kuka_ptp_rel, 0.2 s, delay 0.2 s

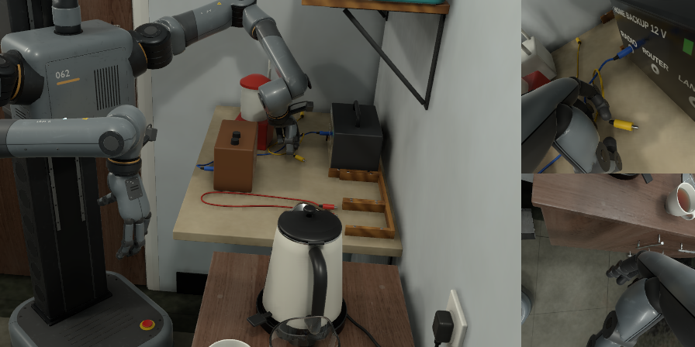R joints 72 63 -61 93 -97 97 -144, 503 -170 106, -55 -18 -82, 83 4 -56, 96, tips 17 -13 122, 29 106 124, 6 107 124, -18 107 121. L joints 74 105 -92 113 -105 89 -21, 398 466 29, 24 4 -97, 62 -77 12, 12, tips 17 -27 108, 26 -66 109, 6 -44 75, -13 -40 67. Torso joints 577. Base. Camera 1423 -713 798, -61 63 -48, 70 72 5

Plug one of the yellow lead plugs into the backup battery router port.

L: PTP_REL {A1 -0.11, A2 0.18, A3 -0.05, A4 0.00, A5 -0.27, A6 -0.38, A7 -0.62}
L: GRIP(12.3)
